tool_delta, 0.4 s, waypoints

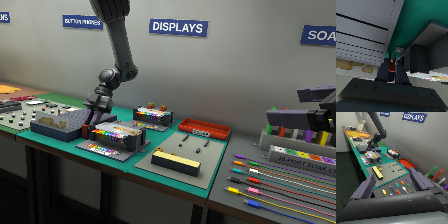R 241 66 390, -45 26 85, 76 -38 52, 94. L -257 273 721, -18 76 -62, 96 0 -27, 20. Base. Camera 316, 3 25 97, 99 -10 0

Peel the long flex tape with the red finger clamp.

R500500500 L497500503502500503480
